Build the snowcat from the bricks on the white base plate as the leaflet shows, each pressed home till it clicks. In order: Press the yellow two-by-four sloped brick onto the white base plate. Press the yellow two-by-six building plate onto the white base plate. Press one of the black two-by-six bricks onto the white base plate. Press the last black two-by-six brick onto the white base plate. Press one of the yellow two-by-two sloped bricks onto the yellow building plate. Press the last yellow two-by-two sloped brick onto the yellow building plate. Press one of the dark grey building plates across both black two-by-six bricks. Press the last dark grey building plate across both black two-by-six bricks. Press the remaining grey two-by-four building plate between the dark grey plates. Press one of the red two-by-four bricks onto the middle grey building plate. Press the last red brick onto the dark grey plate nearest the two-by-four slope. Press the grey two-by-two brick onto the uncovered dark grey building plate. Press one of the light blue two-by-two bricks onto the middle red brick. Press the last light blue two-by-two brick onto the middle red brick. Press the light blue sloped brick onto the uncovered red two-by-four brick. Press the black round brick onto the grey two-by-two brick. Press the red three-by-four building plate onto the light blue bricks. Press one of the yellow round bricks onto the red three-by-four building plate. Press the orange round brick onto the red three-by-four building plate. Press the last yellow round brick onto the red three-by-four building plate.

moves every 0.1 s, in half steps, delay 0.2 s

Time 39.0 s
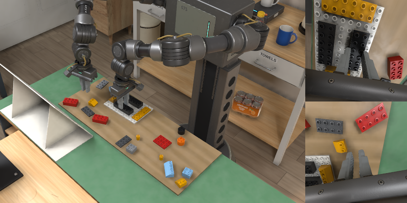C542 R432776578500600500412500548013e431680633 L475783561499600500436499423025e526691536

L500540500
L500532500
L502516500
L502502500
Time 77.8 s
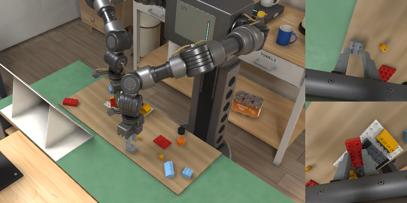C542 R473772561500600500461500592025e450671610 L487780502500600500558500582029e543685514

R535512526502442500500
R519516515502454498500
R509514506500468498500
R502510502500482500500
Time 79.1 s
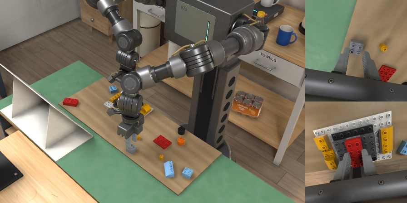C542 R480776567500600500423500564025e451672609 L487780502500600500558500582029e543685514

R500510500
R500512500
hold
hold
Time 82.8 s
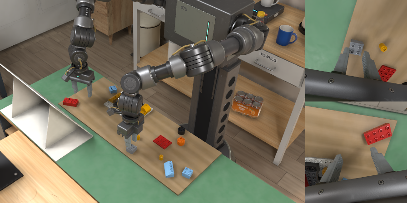C542 R425775570500600500406500533061e435681626 L487780502500600500558500582029e543685514

R466518502500484502500
R482516501500488502500
R492510501
R498504500
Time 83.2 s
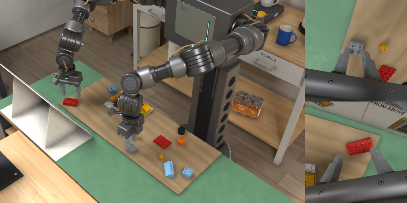C542 R415779571500600500402500521061e435685624 L487780502500600500558500582029e543685514

hold
hold
R498506500500498500500
R496512501
R498518502
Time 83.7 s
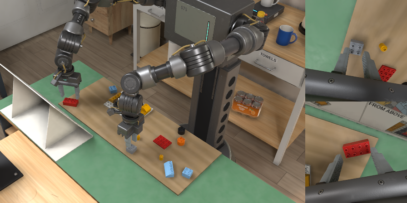C542 R414780571500600500402500519061e435686624 L487780502500600500558500582029e543685514

R500522500
R500522500
R500518500
R500510500
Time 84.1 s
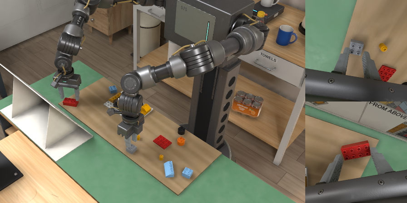C542 R414784571500600500402500518061e435689623 L487780502500600500558500582029e543685514

hold
R500502500498500500460
R500502500498500500460
R500502502500500500460
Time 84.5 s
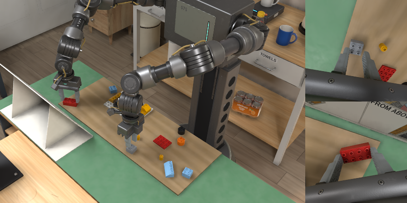C542 R414785571500600500402500518061e435690624 L487780502500600500558500582029e543685514

R500502502500500500490
R500502500500500500490
R500502500500500500490
hold
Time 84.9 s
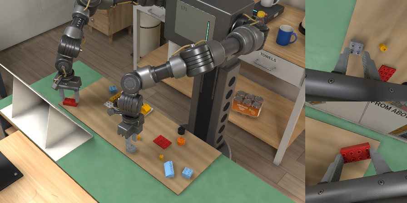C542 R414785571500600500402500518057e434690624 L487780502500600500558500582029e543685514

hold
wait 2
R500484500
R502464502500498500500
R518446501500490500500
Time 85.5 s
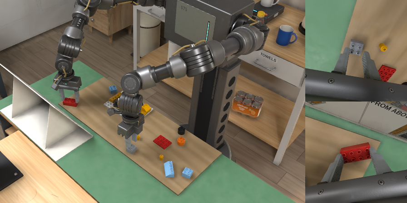C542 R414785571500600500402500518057e434689624 L487780502500600500558500582029e543685514

R539442501500480500500
R569450502500470500500
R594464502502460500500
R608478503502456500500
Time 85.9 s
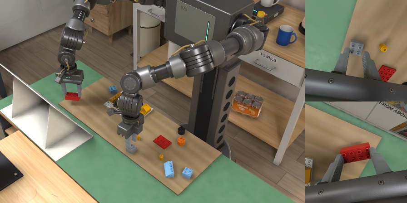C542 R421774571499600499400500506057e434680627 L487780502500600500558500582029e543685514

R610482503502456498500
R610484503500456498500
R612484501500454498500
R612486501500456498500
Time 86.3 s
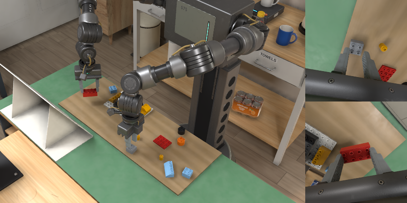C542 R443770572500600500403499475057e436674627 L487780502500600500558500582029e543685514

R608486501502456500500
R598492503502456500500
R582498502500456500500
R561506501500458498500e522492474
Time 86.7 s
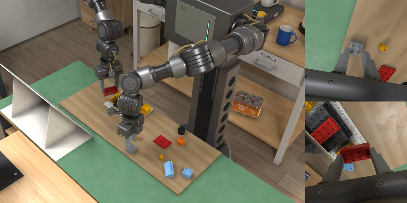C542 R464767572499600500415499447057e441670621 L487780502500600500558500582029e543685514

R541512501500462498500
R522514500500470498500
R508514501500478500500
R500510500
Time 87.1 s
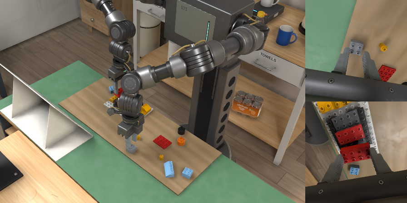C542 R474769572500600500433500426057e444670617 L487780502500600500558500582029e543685514

R500504500500496500500
hold
hold
R500514502
R500528502
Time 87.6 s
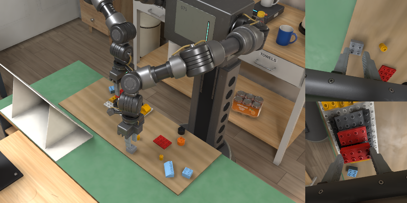C542 R474771572500600500437500423057e444670617 L487780502500600500558500582029e543685514

R500530500
R500520498
R502512500
R502508500
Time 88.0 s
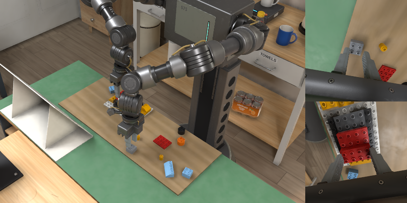C542 R474775572500600500436500423057e444674615 L487780502500600500558500582029e543685514

R500508500
R500510500
R500512500
hold
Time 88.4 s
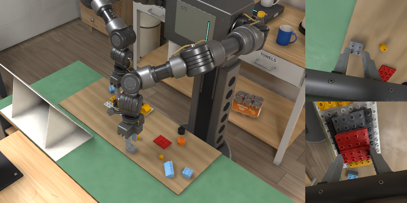C542 R474776572500600500437500423057e444675615 L487779503500600500558500582029e543685514

hold
R500516500
R500520500
R500524500
R500526500
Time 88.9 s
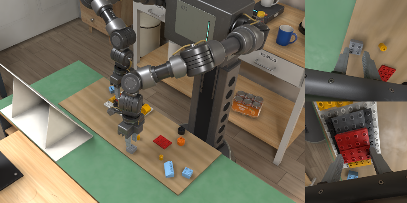C542 R474777572500600500436499423057e444675615 L487779503500600500558500582029e543685514

hold
hold
R500512500 L497502496
R500502500
R500498500
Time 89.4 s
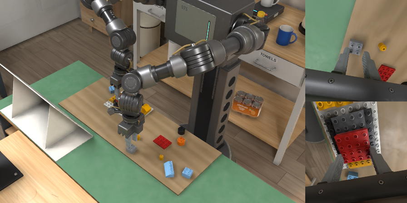C542 R474777572500600500436500423057e444676615 L487779503500600500558500582029e543685514

hold
hold
hold
hold
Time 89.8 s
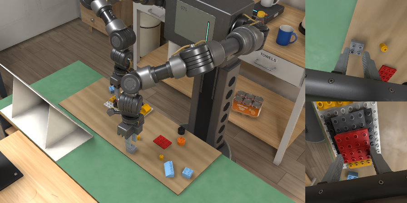C542 R474777572500600500436500423057e444676615 L487780502500600500557500582029e543685514

R500500500500500500510 L500516500
R500500500500500500504 L500528502
L502532502
L500522500
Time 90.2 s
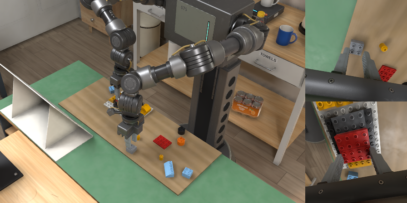C542 R474777572500600500436500423060e444676615 L487781502500600500557500582029e543687514

R500498502 L500512500
R500496502
hold
R500498500
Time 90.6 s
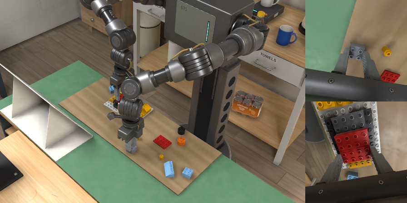C542 R474777572500600500436500423061e444675615 L487785502500600500558500582029e543689514

L500502500500500500471
hold
hold
hold
hold
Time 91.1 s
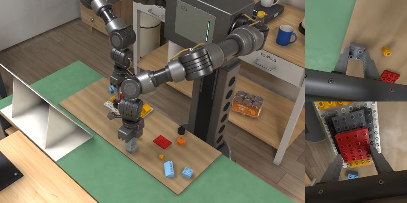C542 R474777572500600500436500423061e444675615 L487785502500600500558500582025e543689514

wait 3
R500480500 L500484500
R501462504 L500464502
R497456529500506500500 L499446518500502500500
R493468562500512500468e475470551 L501444540
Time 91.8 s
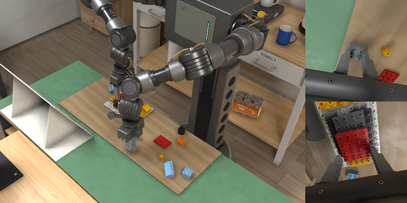C542 R474773572500600500436500423061e444673616 L487782502500600500557500582025e543686514

R486484594500520500500e463480567 L500452569500502500500
R483500613500526500500e457494577 L498464594500502500500
R484510617500528498500e457504581 L498476606
R484512615502530500500 L499482610500504500500
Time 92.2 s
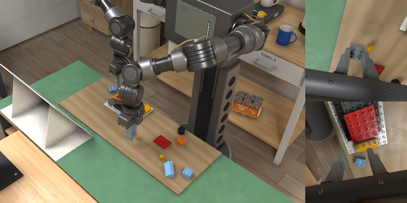C542 R472769589500600500427499431033e437669629 L487773515500600500559501581025e544679515

R487514600502530500500 L501484609
R491516585502528500500 L501484609502504500500
R493518564500526500500 L501486609
R494520546500524500500 L500488606502504498500
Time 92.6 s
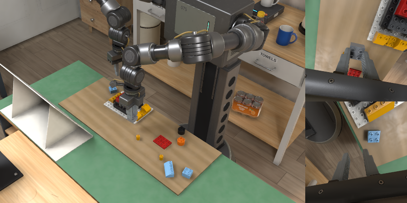C542 R469772609500600500415500448029e430671644 L487769537499600499561501580025e541675520

R496518525502520500500 L500492593
R498514513502514500500 L500498579500502500500
R499508504500508500500 L500506559500502500500
L501514540
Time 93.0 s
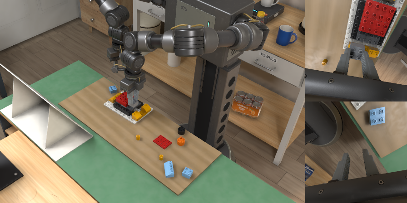C542 R468775616500600500408500460029e427674648 L486767556500600500562500578025e535674527

L500516522502502500500
L499514508
L500508500500502500500
hold
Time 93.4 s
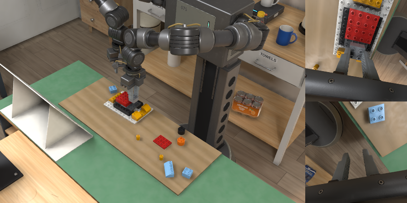C542 R468776616500600500408500462029e427675648 L486770562500600500563500578025e533676530

hold
hold
L502516500
L502528500
L500530500
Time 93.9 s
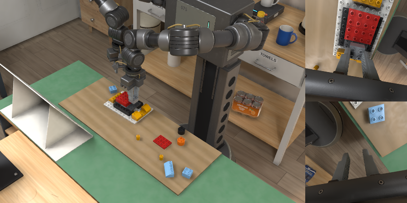C542 R468776616500600500408500462029e427674648 L486771562500600500563500577025e532677530

L498520500500498502500
L498514502
L500510500
L500514500
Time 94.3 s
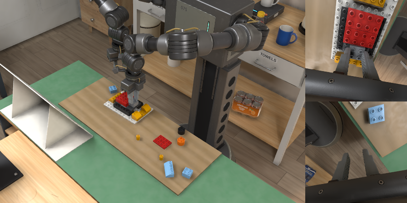C542 R468776616500600500408500462029e427675648 L486776562500600500563500578025e532681530

L500520500
L500520500
hold
L502508500
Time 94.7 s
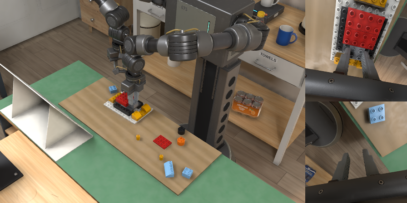C542 R468776616500600500408500462029e427675648 L486777562499600500563501578025e531681530

L502500500
hold
hold
R502498500
hold
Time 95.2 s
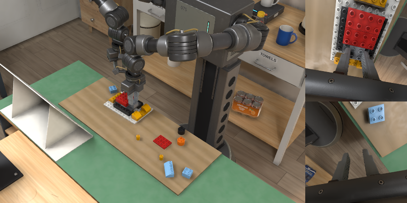C542 R468776616500600500408500462029e427675648 L486777562499600500563501578025e531681529

hold
L500500502500500498510
L500500502500500498504
hold
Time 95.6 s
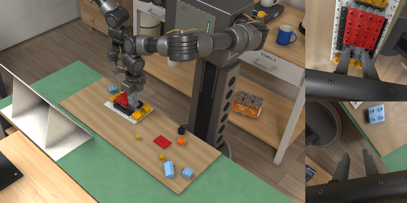C542 R468776616500600500408500462029e427674648 L486777562500600500563500578025e531681530

hold
hold
hold
R499496492 L500488498
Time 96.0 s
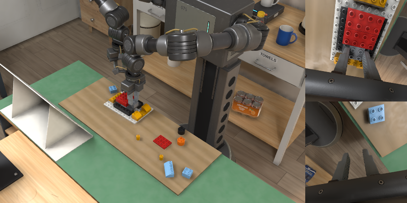C542 R468776616500600500408500462029e427674648 L486777562500600500563500578029e531681530

R493492481 L500470498
R485492462 L510458486500494502500
R480498445e510494474 L526460461500484502500
R478506433 L543474433500472500500
R478512433 L555490409500460500500
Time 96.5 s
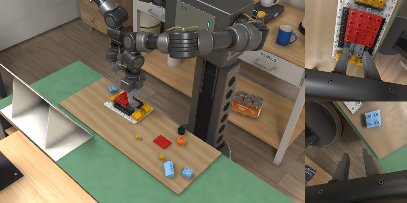C542 R466775611500600500408500462029e428673646 L487771561500600500561501579029e535677526

R480516443 L561502400502452500500
R482516456 L563508397502448500500e578502425
R489514473 L562508402500450498500e578504433
R496512487 L562506402498450498500e577508440
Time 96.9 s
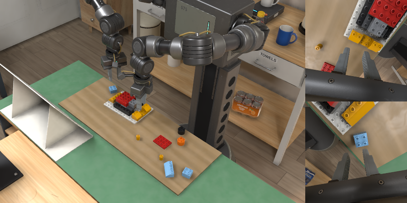C542 R461777598500600500408500462029e430676639 L498769542499600500536500593029e549677511

R499510494 L564508401500450498500e579512443
L563510399500450500500e582510449
L563510399500450500500
L565508397500450500500
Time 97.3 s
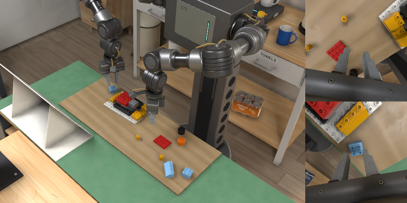C542 R460780596500600500408500462029e430677637 L511771522500600500501500600029e565678500

L563508399500450500500
L563508399498450500500
L563510399498450498500
L563510399500450498500
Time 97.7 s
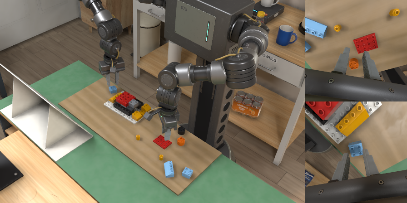C542 R460780595500600500408500462029e430677637 L524773502500600500466499594029e582681492

L559512406500450500500e554510486
L549512420500450500500
L538512438498452500500
R498500502 L527516457498454500500
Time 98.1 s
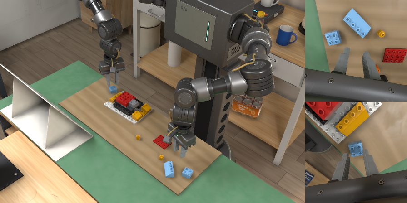C542 R460780595500600500408500462029e430677637 L536775482500600500435500576029e593684489

L519516470498462500500
L509516484500470500500
L505510493500482500500
L502506498
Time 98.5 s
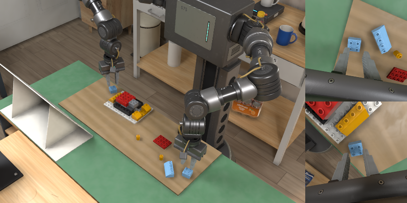C542 R460780596500600500408500462029e430677638 L542778474500600500416500554029e597687488

hold
hold
hold
R500514498
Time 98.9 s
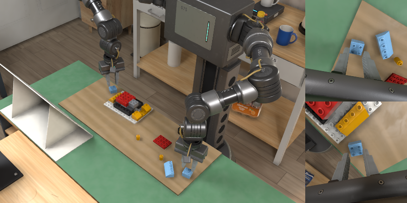C542 R460780596500600500408500462029e430677638 L542780473500600500413500549029e597688488

R500528498
R500532498
R500524500
hold
hold
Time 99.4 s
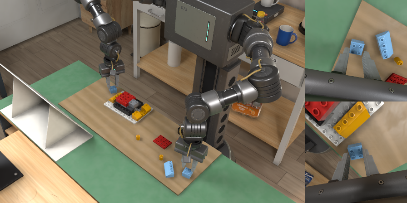C542 R460784595500600500408500462029e430682636 L542780473500600500413500549029e597688488

hold
R500500500500500500471
hold
hold
